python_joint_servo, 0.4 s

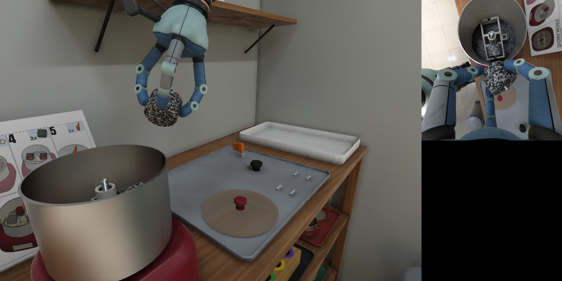R joints 17 5 99 28 72 27, 437 -17 321, 10 40 -91, 61 -75 -26, 47, tips 0 -24 143, 33 14 146, -32 13 146. Torso joints 262. Base. Camera 166 258 385, 52 -79 -33, -84 -54 -2
arm.servo_j([0.288, 0.084, 1.722, 0.495, 1.253, 0.470])
arm.gripper.move(0.047)
arm.move_thumb(0.000, -0.024, 0.143)
arm.move_index(0.033, 0.014, 0.146)
arm.move_middle(-0.032, 0.013, 0.146)
torso.move(0.262)
base.move(0.000, 0.000, 0.000)

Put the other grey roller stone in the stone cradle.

arm.servo_j([0.217, 0.102, 1.739, 0.668, 1.223, 0.721])
arm.gripper.move(0.032)
arm.move_thumb(0.000, -0.018, 0.141)
arm.move_index(0.002, 0.006, 0.133)
arm.move_middle(0.000, 0.005, 0.132)
